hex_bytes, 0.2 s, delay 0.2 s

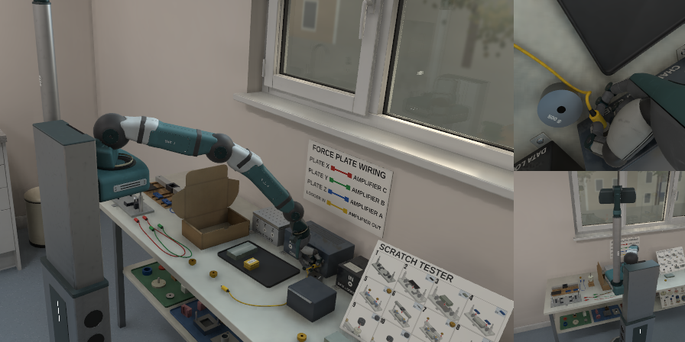R 281 976 1609, 76 56 -32, -35 77 53, 1, tips 18 35 105, 23 57 107, 6 45 63. Base. Camera 1012, 2 36 93, 100 -6 0

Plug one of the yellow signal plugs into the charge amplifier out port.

7E47FD80F800800800FFF800800800800800800800800800800800800
